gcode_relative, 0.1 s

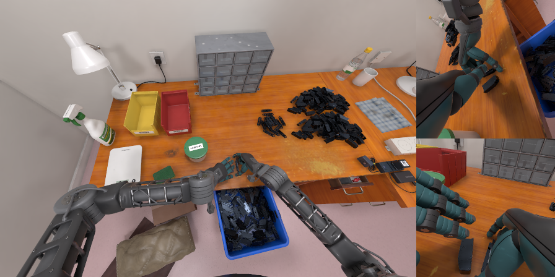R 402 -182 766, 4 44 -90, 100 -8 0, 57, tips 15 -2 125, 15 96 125, 6 43 74, -10 40 66. L 358 -55 827, 26 22 -94, -39 92 11, 29, tips 55 -104 74, 27 -144 97, 5 -154 102, -17 -145 98. Base. Head -9 63. Camera 222 -9 1472, 45 -7 -89, -15 -99 0

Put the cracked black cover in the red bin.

T1 G91 G1 X0.3 Y-1.6 Z-0.3
T2 G91 G1 X-0.2 Y0.5 Z2.8 A-1.0 B-1.1 C-1.2 S29.3
